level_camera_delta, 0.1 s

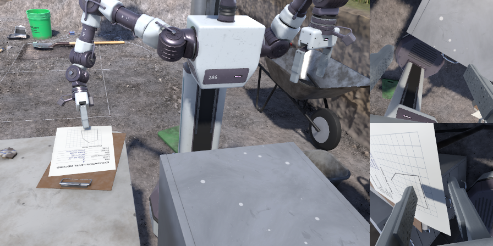R -352 693 1053, 25 74 -62, -27 67 69, 43. L 387 336 865, 0 100 0, -86 0 -51, 104. Camera 1432, 3 52 85, 100 -6 0

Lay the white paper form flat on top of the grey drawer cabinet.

R501500492499500500499 L500500500
